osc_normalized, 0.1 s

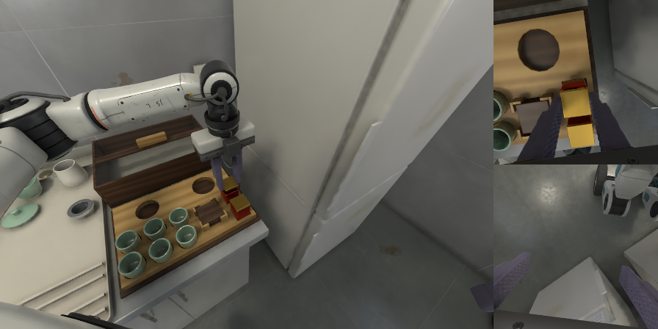R 270 -320 1000, 0 0 -100, 0 100 0, 128. L 465 145 889, 0 0 -100, 70 -71 0, 39. Base. Camera 150 19 1273, 70 17 -69, 23 -97 0

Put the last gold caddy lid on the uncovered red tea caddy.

[0.000, 0.000, 0.000, 0.000, 0.000, 0.000, -1.00, 0.001, 0.000, -0.025, 0.000, 0.000, 0.000, 1.00, 0.000, 0.000, 0.000]
